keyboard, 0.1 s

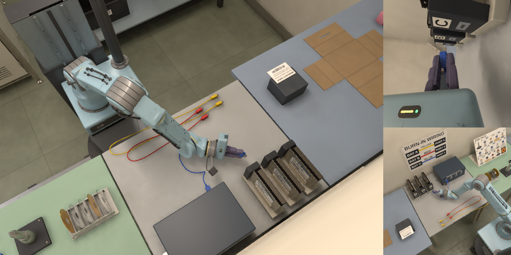R 142 1043 410, 98 5 -20, -12 93 -35, 11. Base. Camera 1981, -3 89 45, 100 3 0

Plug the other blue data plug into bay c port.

> d1 s2 i3 e2 l1 x11
